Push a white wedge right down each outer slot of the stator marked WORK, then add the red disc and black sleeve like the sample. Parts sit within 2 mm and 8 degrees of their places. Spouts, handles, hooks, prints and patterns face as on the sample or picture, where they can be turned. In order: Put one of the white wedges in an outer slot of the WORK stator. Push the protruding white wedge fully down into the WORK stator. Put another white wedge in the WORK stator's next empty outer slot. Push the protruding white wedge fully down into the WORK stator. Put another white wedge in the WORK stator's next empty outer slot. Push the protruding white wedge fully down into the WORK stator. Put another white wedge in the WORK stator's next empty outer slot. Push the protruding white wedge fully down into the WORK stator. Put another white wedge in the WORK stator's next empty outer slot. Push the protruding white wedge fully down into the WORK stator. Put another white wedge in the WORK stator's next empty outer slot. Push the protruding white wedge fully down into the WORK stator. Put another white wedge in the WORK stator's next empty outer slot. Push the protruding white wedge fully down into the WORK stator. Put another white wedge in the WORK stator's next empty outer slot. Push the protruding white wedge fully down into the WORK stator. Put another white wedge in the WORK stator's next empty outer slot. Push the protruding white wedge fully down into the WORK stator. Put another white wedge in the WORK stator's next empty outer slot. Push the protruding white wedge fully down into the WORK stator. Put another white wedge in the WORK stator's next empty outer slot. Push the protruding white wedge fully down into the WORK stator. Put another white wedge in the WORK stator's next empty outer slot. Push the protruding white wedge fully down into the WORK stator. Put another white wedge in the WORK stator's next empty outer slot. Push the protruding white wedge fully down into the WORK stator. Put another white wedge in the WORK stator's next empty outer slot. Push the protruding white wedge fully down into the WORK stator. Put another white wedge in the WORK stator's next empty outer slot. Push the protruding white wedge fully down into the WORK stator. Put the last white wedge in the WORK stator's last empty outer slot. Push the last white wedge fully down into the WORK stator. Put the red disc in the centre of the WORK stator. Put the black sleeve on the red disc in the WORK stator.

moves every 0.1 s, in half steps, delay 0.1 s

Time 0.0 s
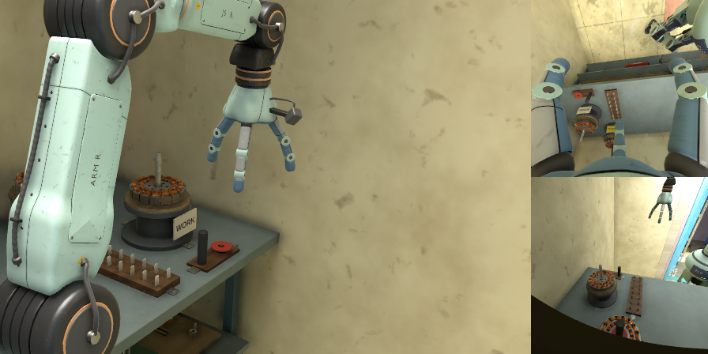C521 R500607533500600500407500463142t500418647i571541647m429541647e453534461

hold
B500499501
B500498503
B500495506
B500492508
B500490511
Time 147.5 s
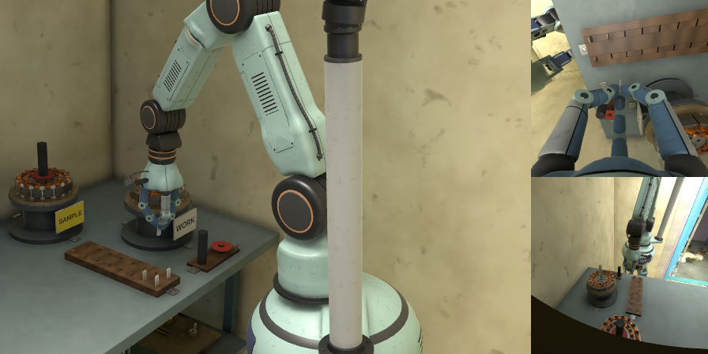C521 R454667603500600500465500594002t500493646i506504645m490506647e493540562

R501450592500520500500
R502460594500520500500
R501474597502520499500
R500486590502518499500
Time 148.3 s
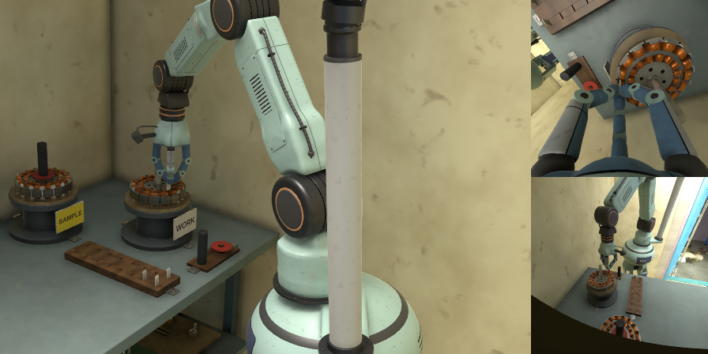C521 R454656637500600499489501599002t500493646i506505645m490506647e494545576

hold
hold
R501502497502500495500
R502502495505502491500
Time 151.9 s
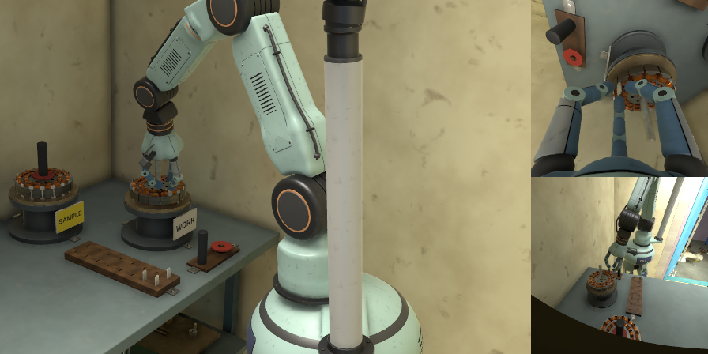C521 R453657631508596526430486571019t500483646i515509646m485508646e493541566

R502516499
R502520499i500500501m500501501
R500526500
R500530500
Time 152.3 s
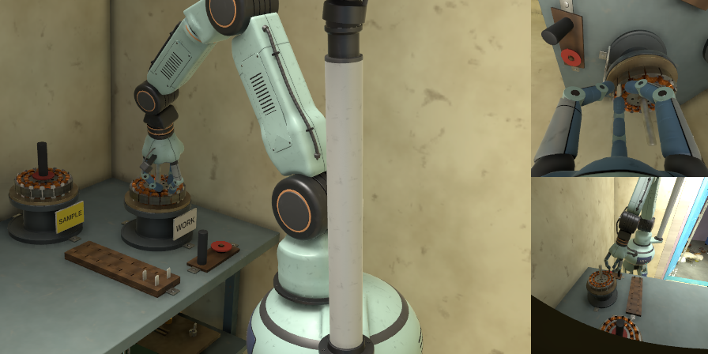C521 R453658631507596528430485570019t500483646i515509646m484508645e493542566

R502530499
R502530499m501500502
R500528500
R500528500m502500502
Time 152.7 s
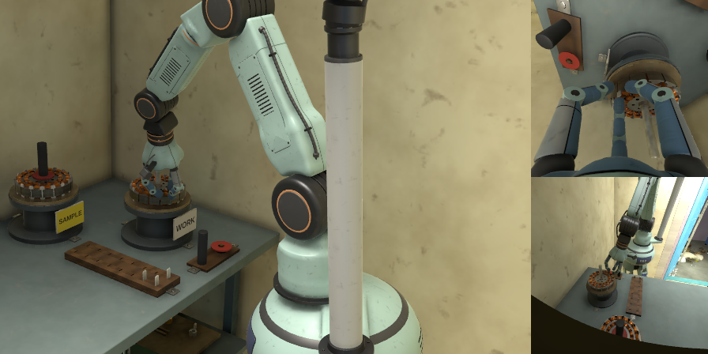C521 R453663631507596528430485570020t500483646i515509647m483509646e491543568

R500528500
R502528499m503501502
hold
hold
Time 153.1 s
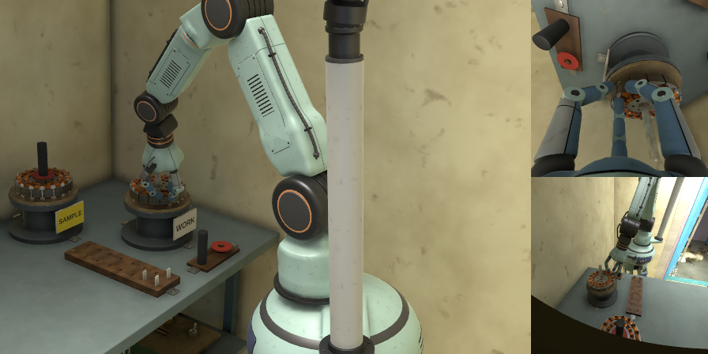C521 R453663631507595529430484570020t500483646i515509647m483509646e490543568

R502504499491504500500m504500503
R500480496487506501500
R499468487488506503500
R498466472492506502500m501499499
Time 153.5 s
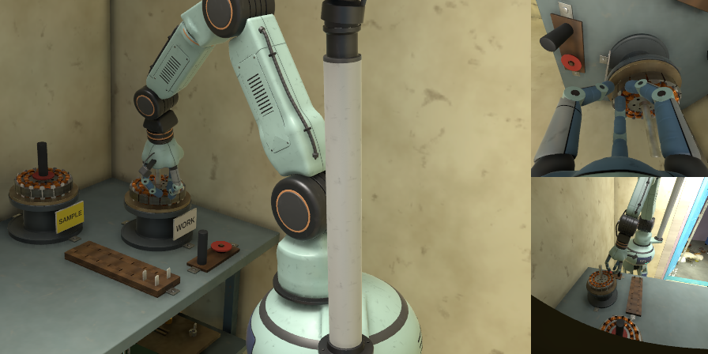C521 R453659630507597524433487573019t500483646i516509647m486509649e492542567

R495490443490508502500m499499498
R492516416488510503500m498500498
R489536406488512503500
R490550408487512506500
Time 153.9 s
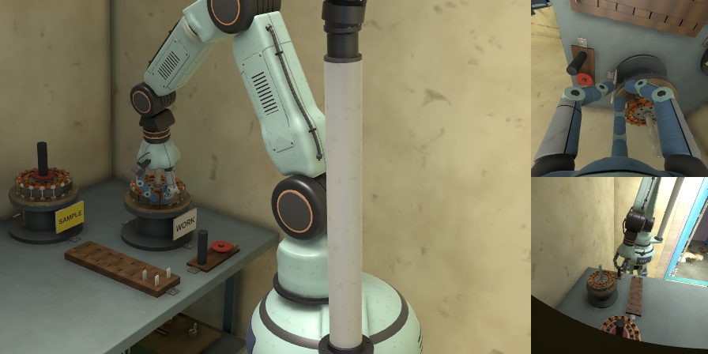C521 R452660616507598517437491577019t500483646i515509647m486508647e494540563

R492558407487512506500
R493560409487512506500
R493562413487512506500
R492566420487512506500
